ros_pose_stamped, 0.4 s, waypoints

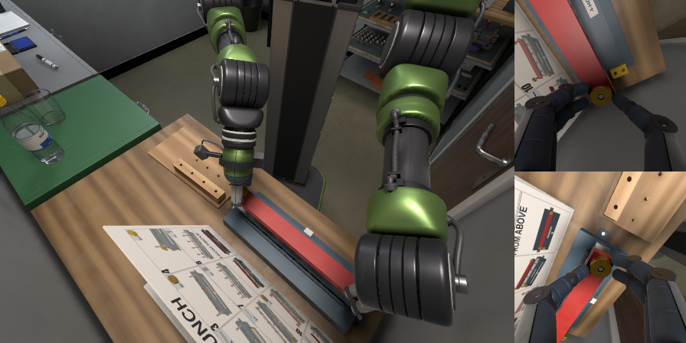R 471 -22 128, -3 0 -100, -98 -20 3, 30, tips 0 -24 145, 12 23 147, -12 23 147. L 596 268 129, 2 -2 -100, -55 83 -3, 30, tips 0 25 145, 12 -23 147, -12 -22 147. Base. Camera 733 97 604, -55 -17 -82, -33 95 2
right_pose: {position: {x: 0.4706, y: -0.0216, z: 0.1282}, orientation: {x: 0.776, y: -0.631, z: -0.011, w: 0.012}}
right_gripper: {position: 0.0296}
right_thumb: {thumb_x: 0.0000, thumb_y: -0.0238, thumb_z: 0.1452}
right_index: {index_x: 0.0115, index_y: 0.0227, index_z: 0.1465}
right_middle: {middle_x: -0.0115, middle_y: 0.0232, middle_z: 0.1470}
left_pose: {position: {x: 0.5964, y: 0.2685, z: 0.1286}, orientation: {x: -0.290, y: 0.957, z: -0.013, w: 0.004}}
left_gripper: {position: 0.0302}
left_thumb: {thumb_x: 0.0000, thumb_y: 0.0245, thumb_z: 0.1452}
left_index: {index_x: 0.0115, index_y: -0.0231, index_z: 0.1472}
left_middle: {middle_x: -0.0115, middle_y: -0.0224, middle_z: 0.1469}
base: {forward: 0.0000, left: 0.0000, turn_left: 0.000}

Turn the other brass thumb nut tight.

right_pose: {position: {x: 0.4711, y: -0.0218, z: 0.1284}, orientation: {x: 0.800, y: -0.600, z: -0.009, w: 0.009}}
right_thumb: {thumb_x: 0.0000, thumb_y: -0.0235, thumb_z: 0.1451}
right_index: {index_x: 0.0115, index_y: 0.0222, index_z: 0.1464}
right_middle: {middle_x: -0.0115, middle_y: 0.0226, middle_z: 0.1469}
left_pose: {position: {x: 0.5956, y: 0.2689, z: 0.1290}, orientation: {x: -0.330, y: 0.944, z: -0.013, w: 0.003}}
left_gripper: {position: 0.0301}
left_thumb: {thumb_x: 0.0000, thumb_y: 0.0239, thumb_z: 0.1452}
left_index: {index_x: 0.0115, index_y: -0.0223, index_z: 0.1471}
left_middle: {middle_x: -0.0115, middle_y: -0.0225, middle_z: 0.1468}
base: {forward: -0.0001, left: -0.0005, turn_left: 0.000}
